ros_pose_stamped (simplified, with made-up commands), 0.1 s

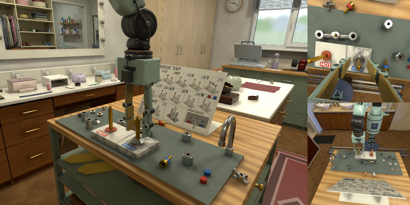R 805 -236 959, 1 0 -100, -1 -100 0, 66. Camera 323 -681 1257, 75 59 -30, 63 -78 4
pose: {position: {x: 0.8054, y: -0.2364, z: 0.9588}, orientation: {x: 1.000, y: -0.005, z: 0.003, w: 0.001}}
gripper: {position: 0.0664}

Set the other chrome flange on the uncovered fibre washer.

pose: {position: {x: 0.8064, y: -0.2295, z: 1.0188}, orientation: {x: 1.000, y: 0.008, z: 0.003, w: 0.001}}
